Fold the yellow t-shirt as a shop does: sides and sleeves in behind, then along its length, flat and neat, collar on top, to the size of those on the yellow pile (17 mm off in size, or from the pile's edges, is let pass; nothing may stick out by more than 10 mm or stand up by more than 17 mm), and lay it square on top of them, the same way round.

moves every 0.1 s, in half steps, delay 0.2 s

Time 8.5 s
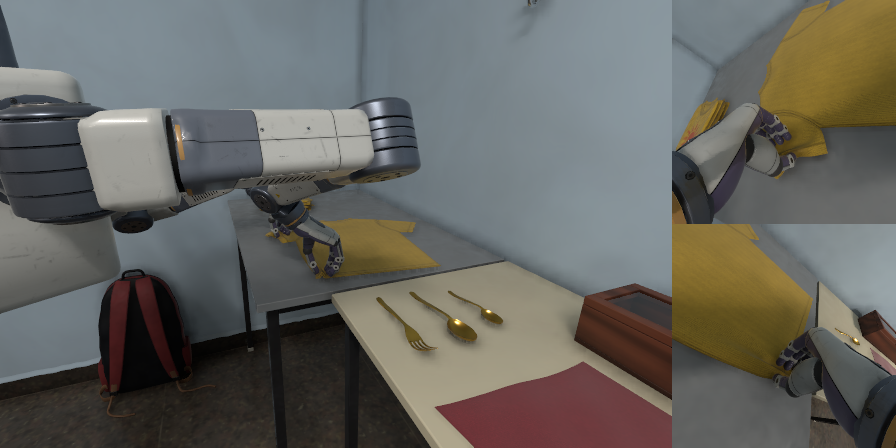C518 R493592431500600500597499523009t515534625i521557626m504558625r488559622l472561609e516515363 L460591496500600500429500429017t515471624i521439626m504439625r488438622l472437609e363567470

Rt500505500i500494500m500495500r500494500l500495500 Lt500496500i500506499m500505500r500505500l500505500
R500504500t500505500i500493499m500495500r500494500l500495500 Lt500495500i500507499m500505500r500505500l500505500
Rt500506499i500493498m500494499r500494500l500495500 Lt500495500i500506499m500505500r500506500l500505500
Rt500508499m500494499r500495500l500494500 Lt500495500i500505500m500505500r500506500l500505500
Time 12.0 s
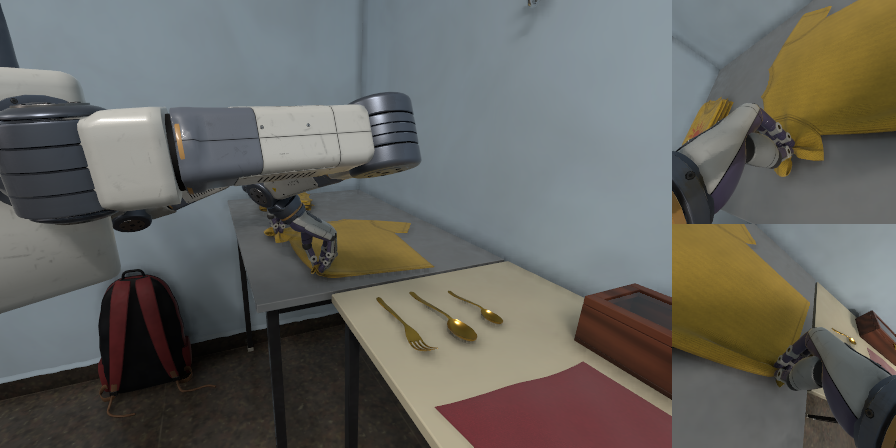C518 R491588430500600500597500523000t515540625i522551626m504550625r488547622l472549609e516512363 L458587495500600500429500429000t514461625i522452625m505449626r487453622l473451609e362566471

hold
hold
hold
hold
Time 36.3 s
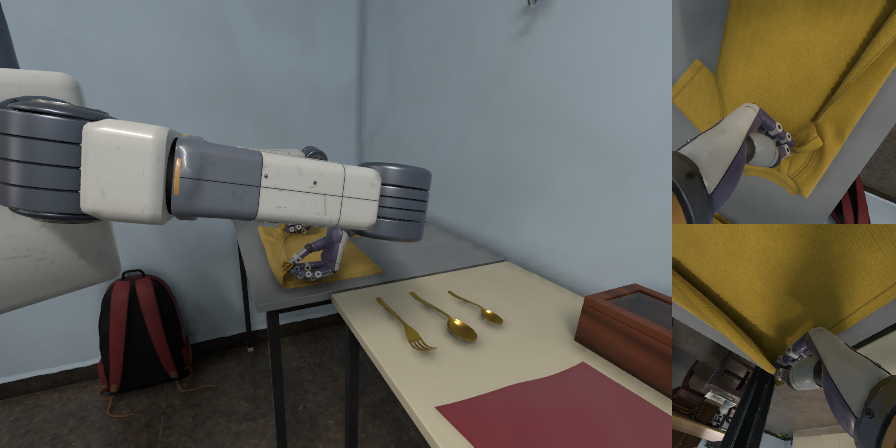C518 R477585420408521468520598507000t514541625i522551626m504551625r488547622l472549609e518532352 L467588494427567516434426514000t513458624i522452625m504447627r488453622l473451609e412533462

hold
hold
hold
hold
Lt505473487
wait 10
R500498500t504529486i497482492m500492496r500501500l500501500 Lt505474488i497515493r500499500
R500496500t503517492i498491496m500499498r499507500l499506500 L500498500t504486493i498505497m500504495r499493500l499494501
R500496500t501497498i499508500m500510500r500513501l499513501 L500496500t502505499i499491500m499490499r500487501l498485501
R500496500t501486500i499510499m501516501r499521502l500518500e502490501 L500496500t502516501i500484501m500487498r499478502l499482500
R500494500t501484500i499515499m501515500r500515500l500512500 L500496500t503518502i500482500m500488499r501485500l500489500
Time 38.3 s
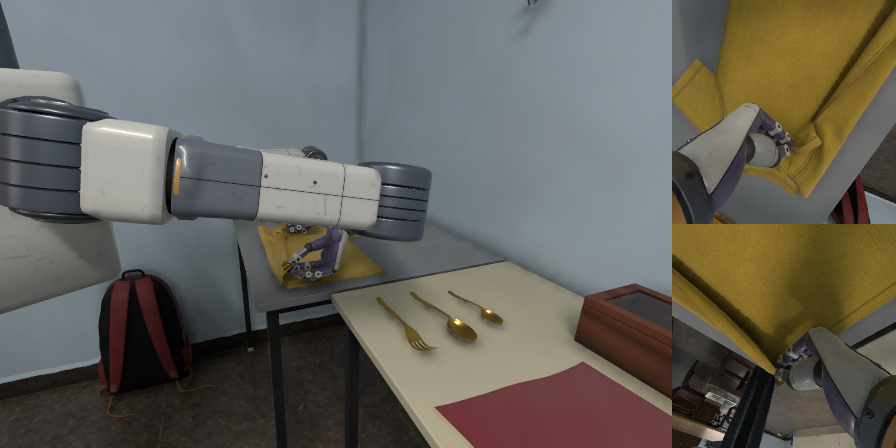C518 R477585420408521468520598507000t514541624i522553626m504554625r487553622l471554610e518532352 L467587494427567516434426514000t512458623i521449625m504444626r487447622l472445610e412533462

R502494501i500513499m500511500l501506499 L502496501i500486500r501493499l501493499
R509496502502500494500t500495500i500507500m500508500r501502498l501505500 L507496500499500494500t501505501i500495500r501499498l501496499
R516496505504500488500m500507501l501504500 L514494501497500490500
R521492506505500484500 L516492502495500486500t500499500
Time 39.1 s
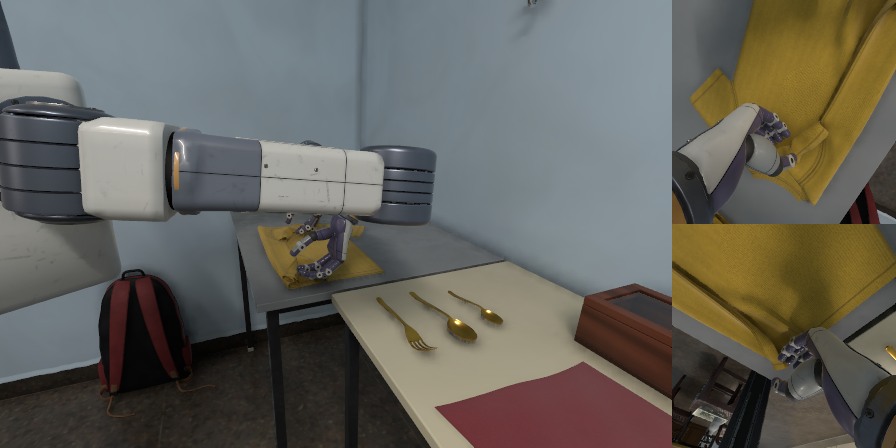C518 R482582422412537469535593512029t515526624i521568625m504572625r488568621l473570609e520525351 L471584495438577514425436516026t515474625i521432626m504432625r488433621l472430609e409532465

R524476508509500474500 L519478504494498478500
R521474508509500474500 L518476506495498476500
R518474506508500476500 L515474506497500478500
R514474505507500478500 L515472504496500479500
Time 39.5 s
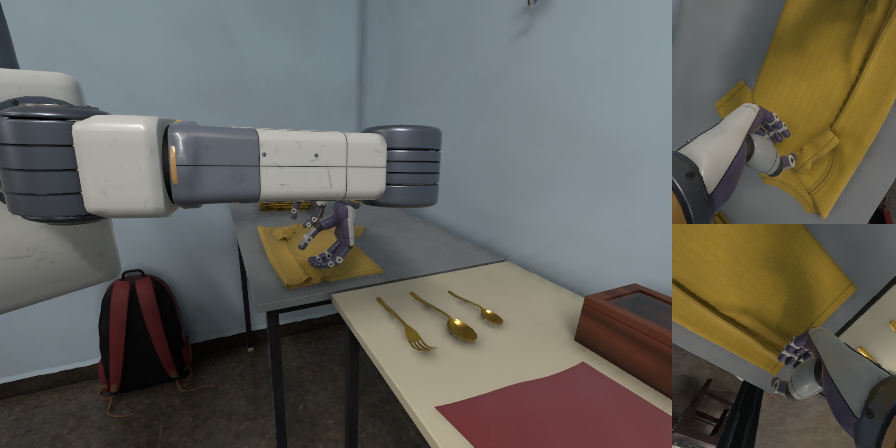C518 R487578424420553472550585518027t515526624i521567625m504568625r488568621l473570609e520520350 L476580495449585511416448518026t515474625i521432626m504432625r488433621l472430609e406532468

R514474505507500478500 L514472505494500481500
R512478504506500482500 L509476504496500485500
R509480502505500486500 L506480505497500488500e486492512
R504488501502500491500 L504488501
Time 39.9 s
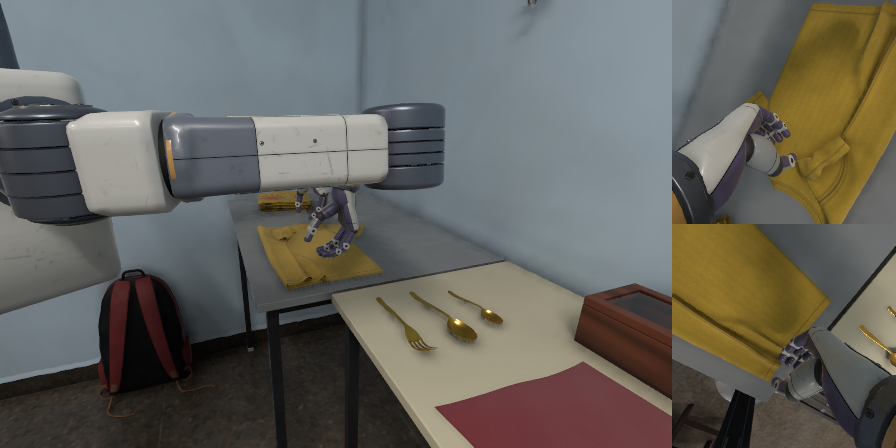C518 R491573425431568476564573522027t515526624i521567625m504568625r488568621l473570609e521513349 L479574496463593508409463519026t515474625i521432626m504432625r488433621l472430609e401532471

R502496501501500496500
hold
hold
hold
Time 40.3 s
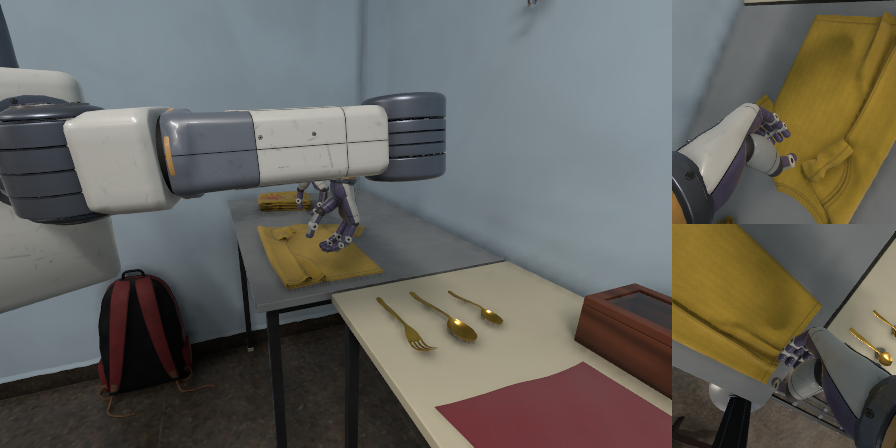C518 R492571425434571477567570523027t515526624i521567625m504568625r488568621l473570609e521512348 L480573496466594507408466520026t515474625i521432626m504432625r488433621l472430609e400531472

hold
R498500499501500496500t500487500i500513500m500513500r500511500l500513500 L492498501501492498500t500505500i500495500m500495500r500494500l500495500
R496502499503500492500t500475500i500525500m500525500r500521501l500520499 L483498500502484497500
R493500500504500488500t500473500i500526500r500526500l499522498 L476498499504480495500
R493500500504500488500i500517500m500517500r500519500l501513497 L474498498502480494500
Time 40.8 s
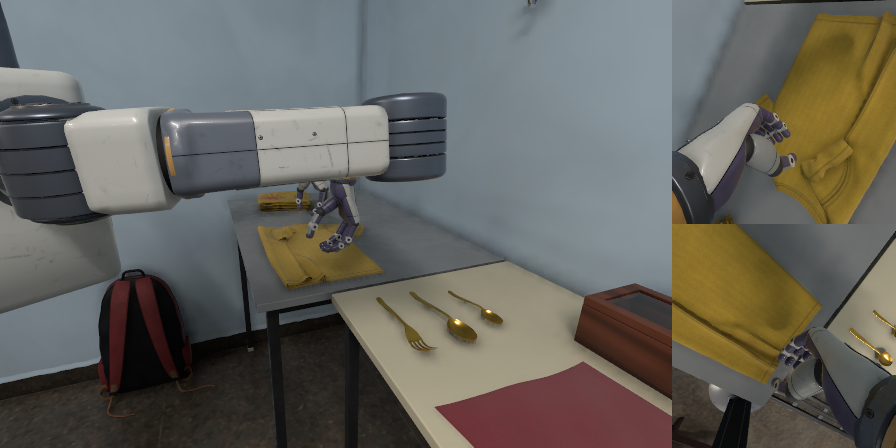C518 R492572425435572477568569524039t515520624i521574625m504574626r488573622l472577610e521512348 L479572496467594506407466516031t515476625i521430626m504430625r488430621l472428609e396533474

R494502501505500486500i500507500r500510499 L474498498502476494500
R494504501506500485500m500504500l500504498 L474498498504474495500
R493504500506500482500l499504499 L472500497504472495500
R492504501506500482500 L470500497504472495500
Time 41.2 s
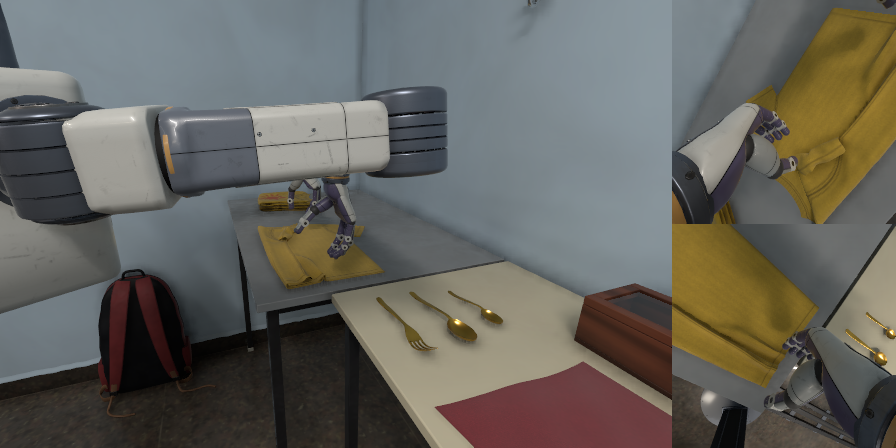C518 R491572425442579480575561526084t515497624i521596626m504596626r488596622l473594607e521510348 L474572496470595503405470499036t515479625i521428626m504427625r488427621l472425609e387537478

R490504500506500482500l500501500 L468502499504470495500
R490506500506500482500 L470502497505468494500
R493508500506500479500e497482508 L471504495505466494500
R493508500507500478500e495486514 L472504497503466492500
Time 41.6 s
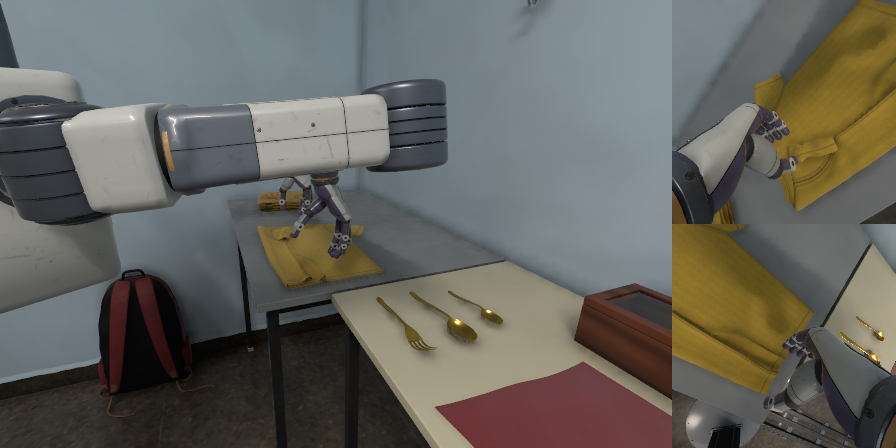C518 R489573426452586483581551528085t515497624i521596626m504596626r488597621l472598606e521509348 L468572495473596501406474481036t515479625i521428626m504427625r488427621l472425609e380540480

R492508501508500479500e496492512 L473506499503464492500
R492510501507500480500 L474508498505464494500
R493512500507500478500 L475510496505464494500
R492514497507500478500 L477510497505464494500
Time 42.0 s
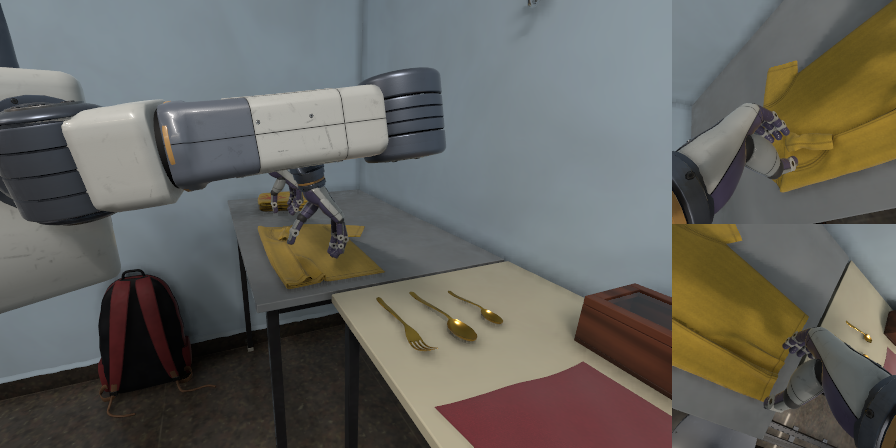C518 R488575426466593488588536531085t515497624i521596626m504596626r488597621l472597606e520506350 L462573495479598497413480456036t515479625i521428626m504427625r488427621l472425609e371544481

R491514498507500478500 L480512497505464494500
R493514500508500479500 L481512498505464494500
R494516501508500479500 L484514498505464494500
R493518500506500479500 L487516498505466494500
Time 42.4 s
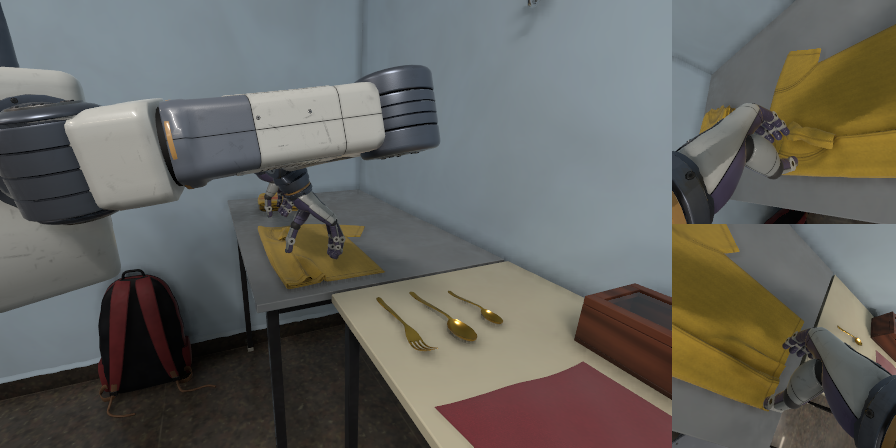C518 R487578426482598494593519532085t515497624i521596626m504596626r488597621l472597606e519506354 L457575494485599496427487433036t515479625i521428626m504427625r488427621l472425609e366547481

R496518499504500481500 L487518498505466494500
R496518499505500486500 L487518498505466494500e498512496
R496518499 L491518496504466495500
R498520499 L494518498504468495500
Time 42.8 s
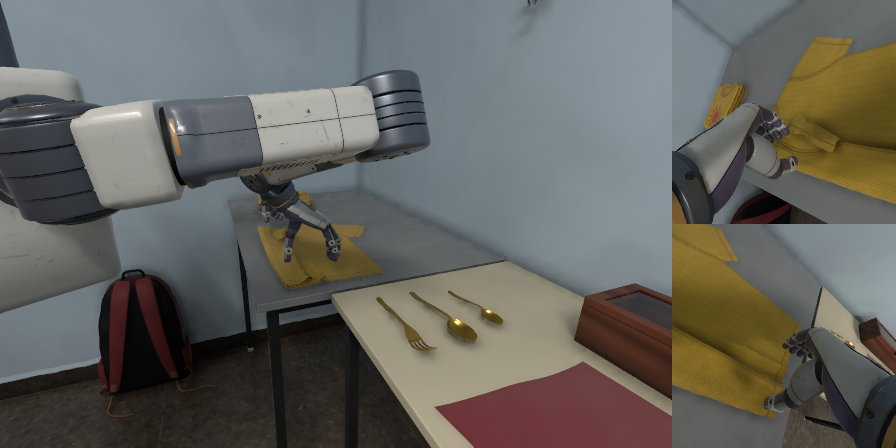C518 R487582426497600499594503533085t515497624i521596626m504596626r488597621l472597606e517507359 L454579493492600497447493416036t515479625i521428626m504427625r488427621l472425609e364551479

R500520500 L497520498505468494500
R499518502 L496520499505470494500
R499516502 L497520498504476495500
R500516500 L498520499502480497500
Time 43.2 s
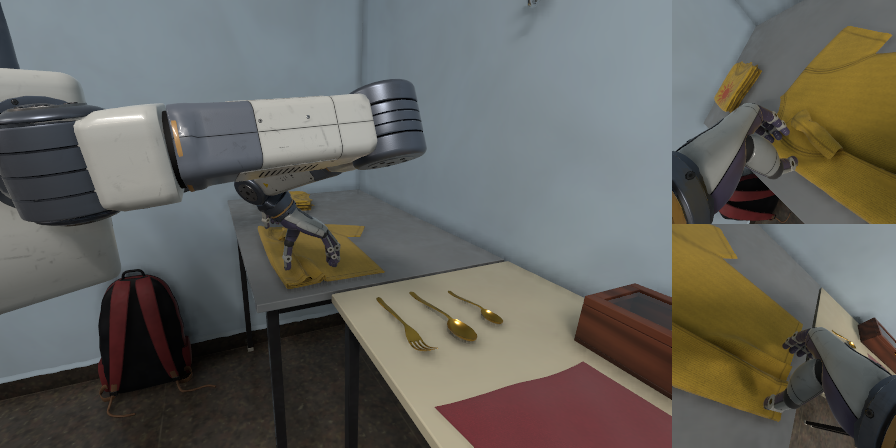C518 R486586426500600500594500533085t515497624i521596626m504596626r488597621l472597606e517510361 L453583493497600498469498405036t515479625i521428626m504427625r488427621l472425609e365554478

R498516499 L501518498
R498516499 L501516498
R500514500 L501514498500500500500
R500512500 L500514500
